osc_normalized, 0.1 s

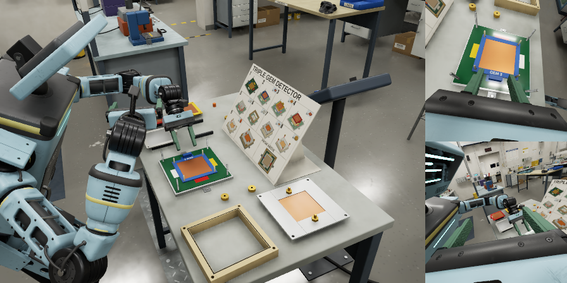R 429 -142 335, 2 100 -10, 100 -3 -1, 110. L 549 49 62, 20 -68 -71, -96 -28 0, 52. Base. Camera 554 -1004 749, 7 84 -54, 99 -12 -5

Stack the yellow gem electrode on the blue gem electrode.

[0.000, 0.000, 0.000, 0.000, 0.000, 0.000, -1.00, 0.010, 0.114, 0.002, -0.009, -0.001, 0.000, 0.06, 0.000, 0.000, 0.000]
